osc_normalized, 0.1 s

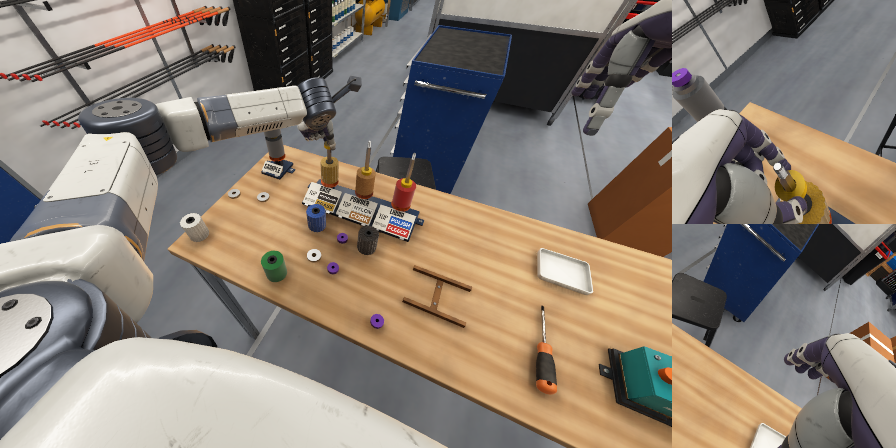R 610 -134 455, 0 0 -100, 100 0 0, 96, tips 15 -12 123, 21 106 124, 4 106 125, -13 107 122, -28 104 102. L 708 334 201, 27 -20 -94, -59 -81 0, 13, tips 15 -27 125, 15 -66 125, 7 -44 66, -10 -42 58, -22 -41 53. Base. Head 25 51. Camera 118 33 645, 57 27 -78, 43 -90 0

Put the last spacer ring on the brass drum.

[0.000, 0.000, 0.000, 0.000, 0.000, 0.000, -1.00, 0.000, 0.000, 0.000, 0.000, 0.000, 0.000, 0.000, 0.000, 0.000, 0.000, 0.000, 0.000, 0.000, 0.000, 0.000, 0.003, 0.000, -0.089, 0.000, 0.000, 0.000, 1.00, 0.000, 0.000, 0.000, 0.000, 0.000, 0.000, 0.000, 0.000, 0.000, 0.000, 0.000, 0.000, 0.000, 0.000, 0.000, 0.000, 0.000, 0.000, 0.000, 0.000]
